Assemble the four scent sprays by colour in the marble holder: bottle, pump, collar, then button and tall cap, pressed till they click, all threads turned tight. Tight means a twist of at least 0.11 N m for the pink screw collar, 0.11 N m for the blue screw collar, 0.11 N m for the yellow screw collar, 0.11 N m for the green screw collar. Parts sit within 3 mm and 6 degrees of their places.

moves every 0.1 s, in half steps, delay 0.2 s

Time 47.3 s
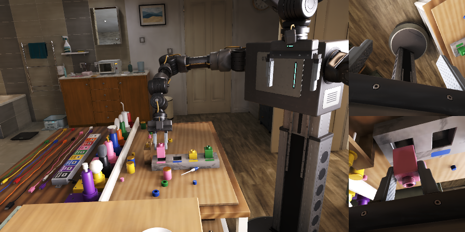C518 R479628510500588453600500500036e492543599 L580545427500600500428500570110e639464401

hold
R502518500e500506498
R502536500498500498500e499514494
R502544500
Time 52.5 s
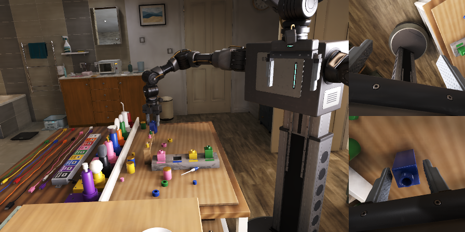C518 R462635616500600500592500461054e513539636 L581545427500600500428500570110e639465401

R500500500500500500460
R500500500500500500463
hold
hold
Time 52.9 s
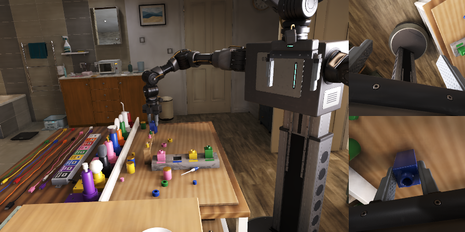C518 R462635616500600500592500461036e513539636 L581545427500600500428500570110e639465401

R500478500500498500500
R502452496500496500500
R504418483500492500500
R513400469500490500500
R520406440500488500500
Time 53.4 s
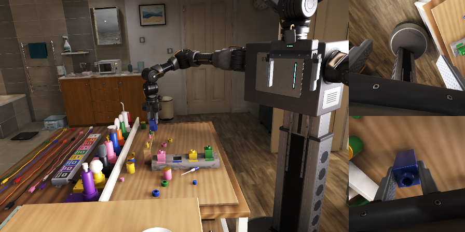C518 R462630616500600500593500462035e514538636 L580545428500600500428500570110e639465401

R530428415500488500500e493474489
R534462394502488500500
R536486384500488500500
R540504379500490498500e461478454
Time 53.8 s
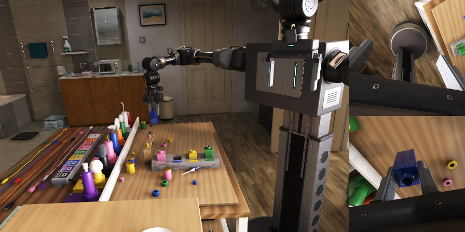C518 R465615606499600500595501469035e515534637 L581544428500600500428500570110e639464401

R540506379498490498500e459474448
R542504379500488498500e454474438
R542504379500488500500e453482434
R540506379498488500500e452484422
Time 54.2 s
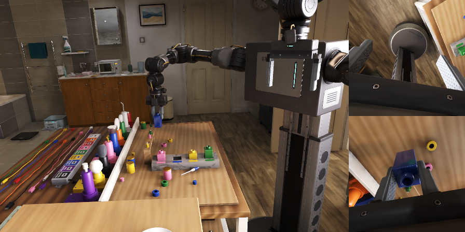C518 R473614582499600500597501476035e509530630 L581545427500600500428500570110e639464401

R540506379498490500500
R540506381498488498500
R540506381500488498500
R540504381500488500500
